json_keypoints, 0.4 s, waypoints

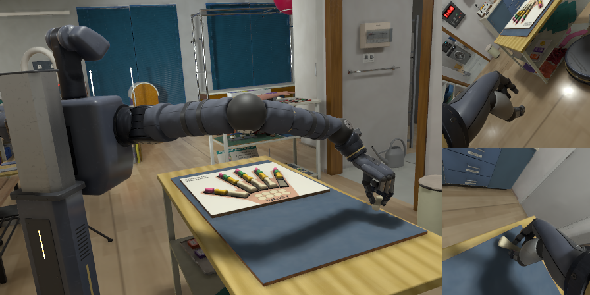R 158 -854 63, 0 0 -100, -33 -94 0, 4, tips 15 32 124, 16 58 126, 7 43 70, -10 40 61, -21 40 55. L 520 409 163, 0 0 -100, -24 97 0, 20, tips 15 -23 125, 15 -71 126, 7 -44 74, -10 -41 66, -21 -39 60. Base. Camera -843 -725 463, 93 29 -23, 28 -96 -8
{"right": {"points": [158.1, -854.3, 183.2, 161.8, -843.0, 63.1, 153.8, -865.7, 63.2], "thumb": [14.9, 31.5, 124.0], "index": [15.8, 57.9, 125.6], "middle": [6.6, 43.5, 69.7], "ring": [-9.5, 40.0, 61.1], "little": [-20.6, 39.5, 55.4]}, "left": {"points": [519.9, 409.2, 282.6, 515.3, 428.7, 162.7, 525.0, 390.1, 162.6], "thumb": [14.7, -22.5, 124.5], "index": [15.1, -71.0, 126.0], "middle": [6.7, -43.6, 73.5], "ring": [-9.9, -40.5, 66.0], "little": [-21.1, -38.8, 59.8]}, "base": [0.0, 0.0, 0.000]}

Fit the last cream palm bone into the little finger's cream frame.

{"right": {"points": [196.9, -806.3, 197.9, 193.6, -796.8, 77.9, 198.9, -816.0, 77.9], "thumb": [16.3, 43.5, 120.6], "index": [17.7, 46.6, 121.6], "middle": [6.6, 43.5, 66.3], "ring": [-9.5, 40.5, 57.9], "little": [-20.8, 40.1, 53.1]}, "left": {"points": [520.2, 409.2, 282.5, 515.5, 428.6, 162.5, 525.2, 390.1, 162.5], "thumb": [14.9, -22.2, 124.5], "index": [14.3, -71.5, 125.8], "middle": [6.6, -43.2, 73.3], "ring": [-9.9, -41.2, 64.7], "little": [-20.9, -38.7, 59.7]}, "base": [0.0, 0.0, -0.002]}
